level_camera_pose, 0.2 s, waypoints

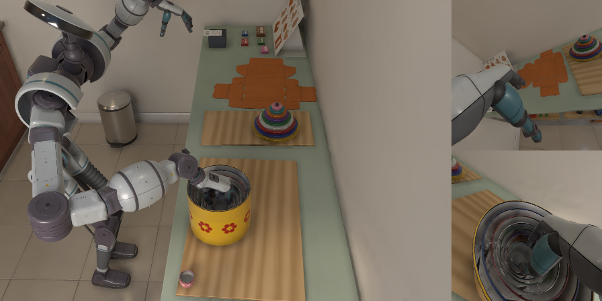R -52 1243 1128, 1 100 6, 100 -1 0, 29, tips 20 25 153, 22 94 154, 9 55 80. L -269 1003 2048, 0 100 0, -95 0 -33, 119, tips 21 14 152, 30 -130 154, 6 -130 154. Base. Camera 1373, -1 66 75, 100 2 0
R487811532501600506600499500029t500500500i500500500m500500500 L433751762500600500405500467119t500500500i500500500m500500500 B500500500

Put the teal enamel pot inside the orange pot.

R487814532501600506600499500013t502521495i502482496
